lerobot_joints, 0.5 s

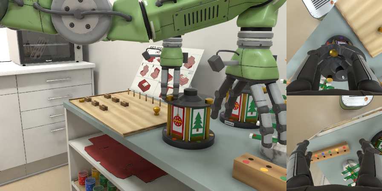R joints 18 -17 86 38 130 135 21, 484 -332 175, 0 0 -100, 0 100 0, 126, tips 18 -74 147, 18 74 147, -18 74 147, -18 -74 147. L joints -27 -9 77 37 48 -132 -43, 480 -6 155, -1 0 -100, 47 88 0, 0, tips 19 3 146, 18 -6 147, -18 -4 146, -18 5 146. Torso joints 820. Base. Camera 135 -702 353, 33 91 -25, 94 -34 1
{"right_j1.pos": 18.4, "right_j2.pos": -17.2, "right_j3.pos": 85.8, "right_j4.pos": 37.8, "right_j5.pos": 129.6, "right_j6.pos": 135.0, "right_j7.pos": 21.2, "right_grip.pos": 100, "right_thumb_x.pos": 18.4, "right_thumb_y.pos": -73.8, "right_thumb_z.pos": 146.7, "right_index_x.pos": 18.4, "right_index_y.pos": 73.7, "right_index_z.pos": 146.7, "right_middle_x.pos": -18.4, "right_middle_y.pos": 73.7, "right_middle_z.pos": 146.7, "right_ring_x.pos": -18.4, "right_ring_y.pos": -73.7, "right_ring_z.pos": 146.7, "left_j1.pos": -27.2, "left_j2.pos": -9.1, "left_j3.pos": 76.5, "left_j4.pos": 36.7, "left_j5.pos": 48.0, "left_j6.pos": -131.7, "left_j7.pos": -42.6, "left_grip.pos": 0, "left_thumb_x.pos": 19.0, "left_thumb_y.pos": 3.4, "left_thumb_z.pos": 145.5, "left_index_x.pos": 18.4, "left_index_y.pos": -5.7, "left_index_z.pos": 146.8, "left_middle_x.pos": -18.4, "left_middle_y.pos": -4.1, "left_middle_z.pos": 146.0, "left_ring_x.pos": -18.4, "left_ring_y.pos": 5.2, "left_ring_z.pos": 146.3, "t1.pos": 819.9, "forward.pos": 0.0, "left.pos": 0.0, "turn_left.pos": 0.0}

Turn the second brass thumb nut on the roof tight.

{"right_j1.pos": 18.4, "right_j2.pos": -17.1, "right_j3.pos": 85.7, "right_j4.pos": 37.7, "right_j5.pos": 129.6, "right_j6.pos": 135.0, "right_j7.pos": 21.2, "right_grip.pos": 100, "right_thumb_x.pos": 18.4, "right_thumb_y.pos": -73.8, "right_thumb_z.pos": 146.7, "right_index_x.pos": 18.4, "right_index_y.pos": 73.6, "right_index_z.pos": 146.7, "right_middle_x.pos": -18.4, "right_middle_y.pos": 73.6, "right_middle_z.pos": 146.7, "right_ring_x.pos": -18.4, "right_ring_y.pos": -73.6, "right_ring_z.pos": 146.7, "left_j1.pos": -27.4, "left_j2.pos": -6.7, "left_j3.pos": 67.9, "left_j4.pos": 46.6, "left_j5.pos": 52.1, "left_j6.pos": -138.0, "left_j7.pos": -101.0, "left_grip.pos": 0, "left_thumb_x.pos": 18.7, "left_thumb_y.pos": -21.3, "left_thumb_z.pos": 129.6, "left_index_x.pos": 18.4, "left_index_y.pos": 33.1, "left_index_z.pos": 118.9, "left_middle_x.pos": -18.4, "left_middle_y.pos": 32.4, "left_middle_z.pos": 119.2, "left_ring_x.pos": -18.4, "left_ring_y.pos": -32.0, "left_ring_z.pos": 119.3, "t1.pos": 819.9, "forward.pos": 0.0, "left.pos": -0.1, "turn_left.pos": 0.0}
